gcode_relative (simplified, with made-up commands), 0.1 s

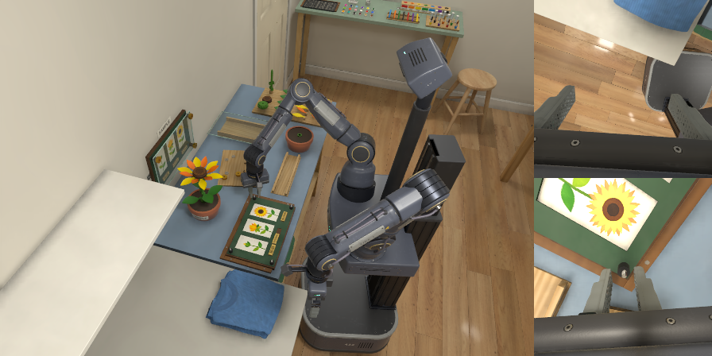R 489 -123 56, 0 0 -100, 94 35 0, 25. L 282 441 254, 0 0 -100, 0 -100 0, 110. Base. Camera 418 1011 1335, 1 -69 -72, -100 -4 2

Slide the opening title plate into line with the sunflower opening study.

T1 G91 G1 X-8.3 Y16.6 Z4.6 A0.0 B0.0 C-2.6 S25.2
